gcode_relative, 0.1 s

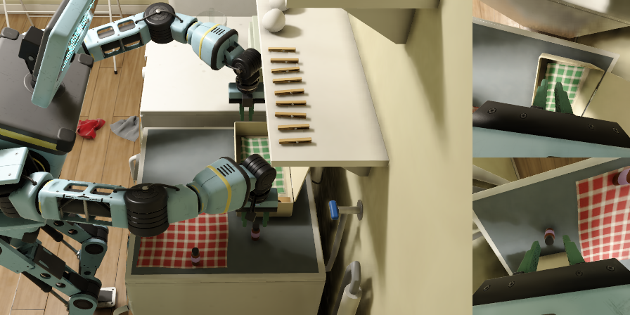R 639 -179 82, 0 0 -100, -100 1 0, 45. L 629 203 127, 1 0 -100, 100 -1 1, 15. Base. Camera 539 -1135 1359, 3 68 -73, 100 -3 2

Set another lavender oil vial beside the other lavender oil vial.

T1 G91 G1 X-13.3 Y-4.8 Z6.1
